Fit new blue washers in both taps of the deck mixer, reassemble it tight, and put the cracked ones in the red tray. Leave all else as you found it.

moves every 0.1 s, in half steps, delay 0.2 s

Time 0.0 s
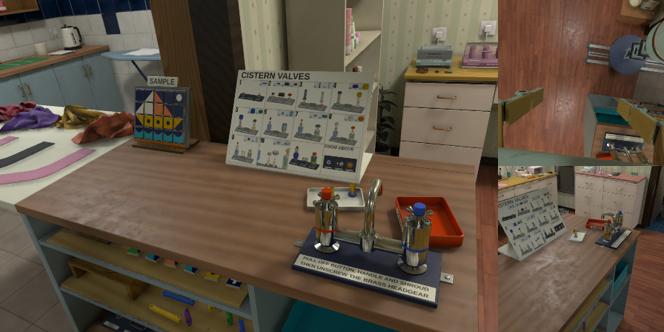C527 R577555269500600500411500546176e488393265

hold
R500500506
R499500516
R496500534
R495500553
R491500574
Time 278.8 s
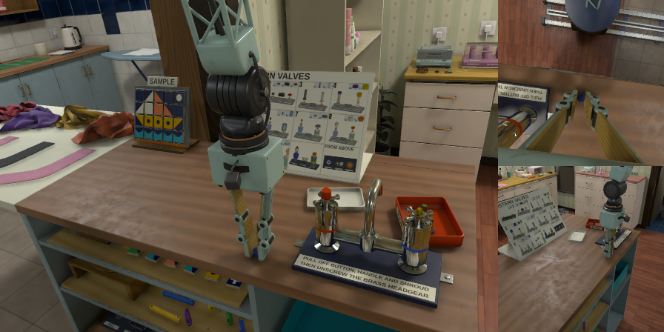C527 R490627405500600500411500546018e472431371

R515422495
R536408490
R558410485
R574416482
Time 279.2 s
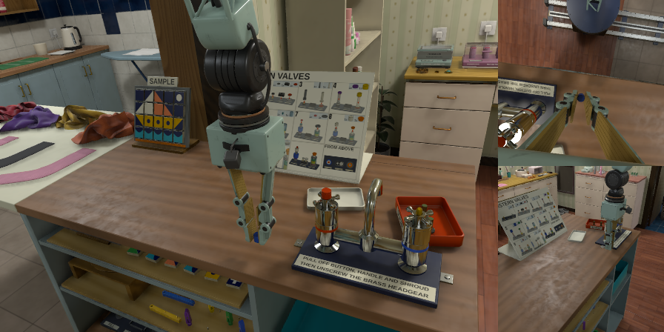C527 R494612404500600501411500546018e469420361

R584420480
R587422480499500499500
R587426477
R594436475
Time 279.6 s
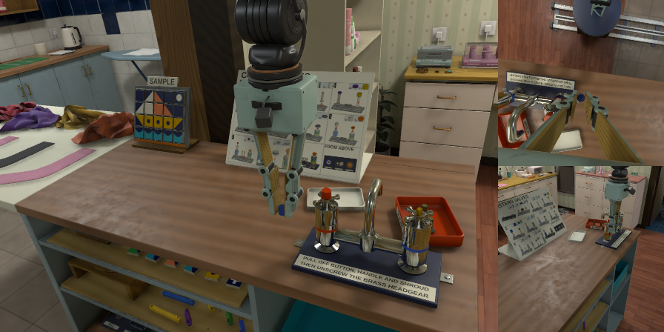C527 R510595400499600501411499545018e473412346

R602452475
R609472474
R612490471
R614500472
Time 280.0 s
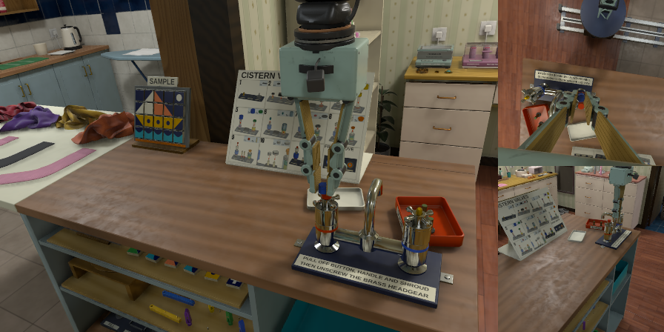C527 R530584394499600500411498545018e481409337

R614504472
R608512472
R601522474
R576528480
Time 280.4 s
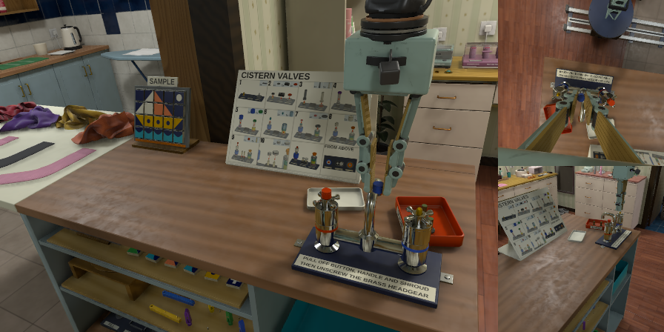C527 R553584389498600500411498545018e493415334

R549524488
R524516495
hold
hold
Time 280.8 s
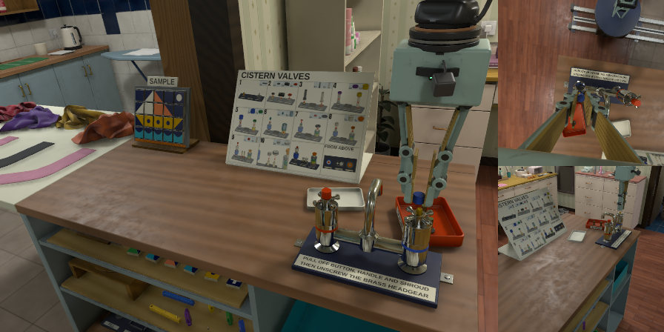C527 R565589386499600500411499546018e501420333

hold
R500510500
R500522500
R500530500
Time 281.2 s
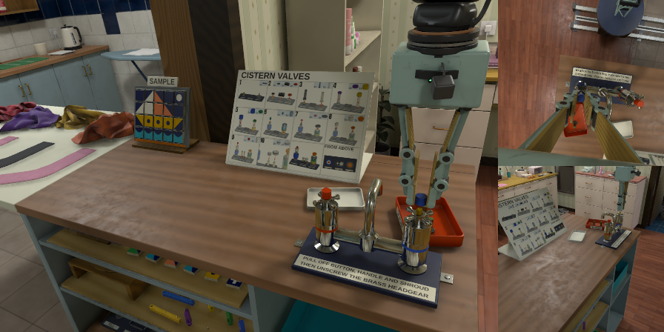C527 R565589386500600500411500545018e501420334

R500530500
R499528499
R499526499
R500528500
